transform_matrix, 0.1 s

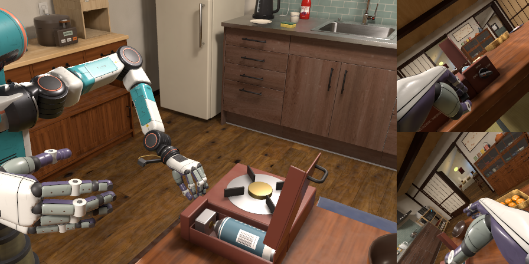R 601 -110 447, 18 97 -14, 98 -19 -4, 93, tips 15 -10 122, 21 103 119, 4 105 123, -13 105 119, -28 101 98. L 444 374 46, 54 -16 -83, -81 16 -56, 20, tips 15 -30 122, 21 -65 123, 4 -64 122, -13 -65 119, -28 -69 108. Camera 969 -371 721, -50 74 -45, 83 56 0
right matrix: 0.069 0.981 0.180 0.601 0.132 -0.188 0.973 -0.110 0.989 -0.044 -0.143 0.447; gripper: 0.093; thumb: 0.015 -0.010 0.122; index: 0.021 0.103 0.119; middle: 0.004 0.105 0.123; ring: -0.013 0.105 0.119; little: -0.028 0.101 0.098
left matrix: -0.220 -0.812 0.540 0.444 -0.974 0.155 -0.164 0.374 0.049 -0.562 -0.825 0.046; gripper: 0.020; thumb: 0.015 -0.030 0.122; index: 0.021 -0.065 0.123; middle: 0.004 -0.064 0.122; ring: -0.013 -0.065 0.119; little: -0.028 -0.069 0.108

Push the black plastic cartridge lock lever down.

right matrix: 0.070 0.981 0.180 0.603 0.133 -0.188 0.973 -0.109 0.989 -0.044 -0.144 0.446
left matrix: -0.220 -0.820 0.528 0.445 -0.974 0.154 -0.167 0.375 0.055 -0.551 -0.833 0.039; gripper: 0.021; thumb: 0.014 -0.030 0.121; middle: 0.004 -0.065 0.123
